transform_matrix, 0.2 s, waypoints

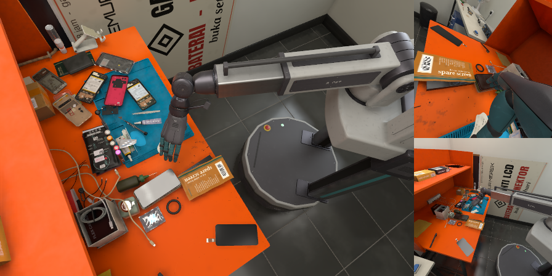R 641 333 850, 0 -1 -100, -2 100 -1, 93, tips 15 -23 116, 21 116 111, 4 117 116, -13 118 112, -28 113 89. Camera 527 648 1670, 2 -41 -91, -96 -25 9
matrix: -1.000 -0.021 0.003 0.641 -0.021 1.000 -0.010 0.333 -0.003 -0.010 -1.000 0.850; gripper: 0.093; thumb: 0.015 -0.023 0.116; index: 0.021 0.116 0.111; middle: 0.004 0.117 0.116; ring: -0.013 0.118 0.112; little: -0.028 0.113 0.089

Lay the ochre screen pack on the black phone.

matrix: -0.953 -0.304 -0.002 0.610 -0.304 0.953 -0.002 0.359 0.002 -0.001 -1.000 0.850; thumb: 0.015 -0.022 0.116; middle: 0.004 0.117 0.115; little: -0.029 0.114 0.089
